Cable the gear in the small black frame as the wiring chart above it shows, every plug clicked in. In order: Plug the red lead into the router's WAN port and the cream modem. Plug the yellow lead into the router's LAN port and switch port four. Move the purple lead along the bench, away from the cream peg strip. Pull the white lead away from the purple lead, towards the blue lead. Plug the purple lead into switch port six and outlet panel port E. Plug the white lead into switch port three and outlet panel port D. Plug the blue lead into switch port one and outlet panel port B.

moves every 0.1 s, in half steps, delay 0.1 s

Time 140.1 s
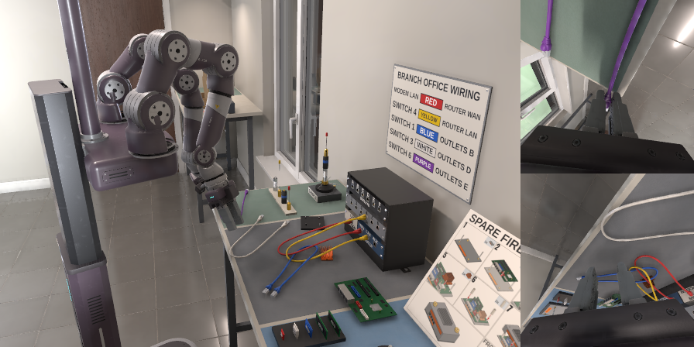C522 R479659531538591480546500589032e469540553 L447681647523583551412540473012e432564617

R510508557515486502500 L498498499501500498500
R515510583520480505500
R515512598524474506500
R514512606525472507500 L498498501499500498500
R512510607525470507500 L498498499501500496500
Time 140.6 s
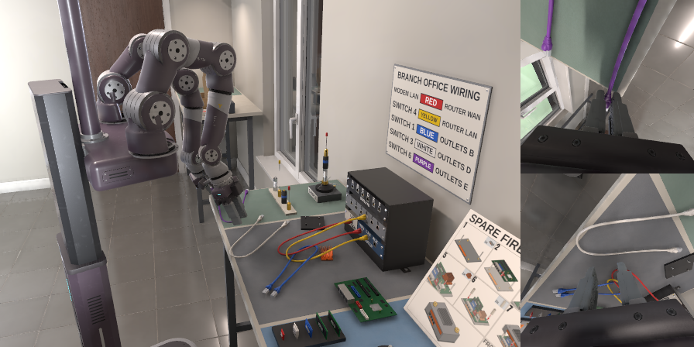C522 R481661548536593498533489594032e467539555 L447681647523583551413541473012e432564616

R505506605523468508500
R499504600524468510500 L499498498501500498500
R494502597522466510500 L498498501501500498500
R491500592519466509500 L498498499501500496500
R486498589515466510500 L498498499501500496500
